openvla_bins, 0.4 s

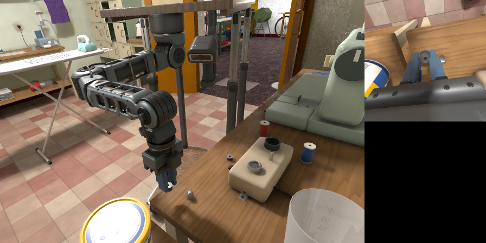R -40 168 567, 7 87 49, 65 -41 64, 22. Camera 1370, -7 -87 -49

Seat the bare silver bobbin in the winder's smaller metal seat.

157 82 108 128 128 128 0
